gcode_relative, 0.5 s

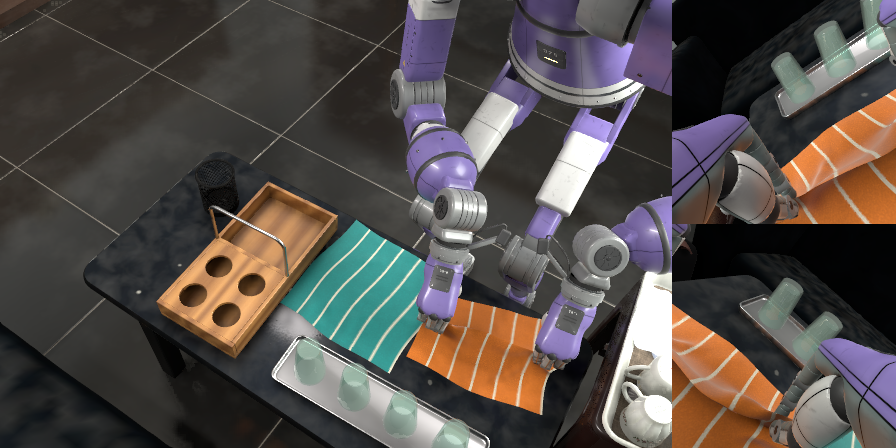R 403 55 485, 0 0 -100, 95 32 0, 0, tips 15 39 123, 17 54 124, 7 45 62, -10 43 56. L 356 229 491, 0 0 -100, -98 -18 0, 0, tips 14 -38 125, 18 -50 125, 6 -45 63, -10 -43 56. Base. Camera 958 252 1485, -49 -38 -79, -61 79 0

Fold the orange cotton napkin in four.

T1 G91 G1 X0.8 Y-1.2 Z19.5 A-0.1 B-0.7 C0.0 S0.0
T2 G91 G1 X1.5 Y-0.5 Z17.3 A0.3 B-0.4 C0.0 S0.0
